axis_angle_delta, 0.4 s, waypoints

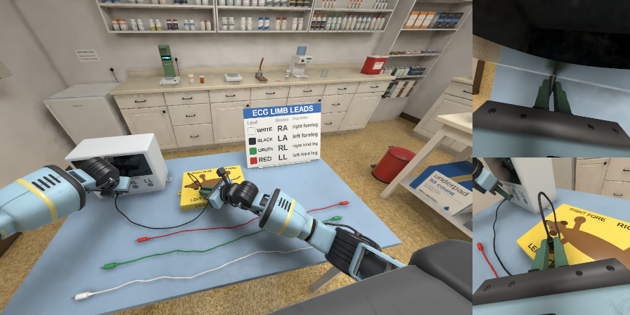R 593 11 61, 62 65 -44, 73 -68 1, 12. L 674 351 58, 42 26 -87, -5 -95 -31, 11. Base. Camera 161 -20 571, 75 -18 -63, -24 -97 0

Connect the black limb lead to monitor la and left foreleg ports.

right position: 0.0 0.0 0.4; rotation: 0.66 -0.75 0.04 0.6; gripper: 0.0
left position: 0.1 0.0 -0.1; rotation: -0.12 -0.89 -0.44 0.2; gripper: 0.0
base: 0.0 0.0 0.0
